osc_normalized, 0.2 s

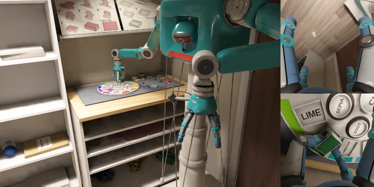R 178 -728 47, 0 0 -100, 89 -46 0, 25, tips 0 -18 123, 90 0 113, 0 21 123, -90 0 114. L 344 423 198, 0 0 -100, 0 -100 0, 126, tips 0 73 123, 73 0 123, 0 -73 123, -73 0 123. Base. Camera 753 869 550, -40 -85 -35, -90 44 -4

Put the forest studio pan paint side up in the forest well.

[-0.019, 0.007, -0.026, 0.000, 0.001, -0.014, 0.84, 0.000, 0.000, 0.000, 0.000, 0.000, 0.000, 0.000, 0.000, 0.000, 0.000, 0.000, 0.000, 0.000, 0.000, 0.000, 0.000, 0.000, 0.000, -1.00, 0.000, 0.000, 0.000, 0.000, 0.000, 0.000, 0.000, 0.000, 0.000, 0.000, 0.000, 0.000, 0.000, 0.000, 0.000]
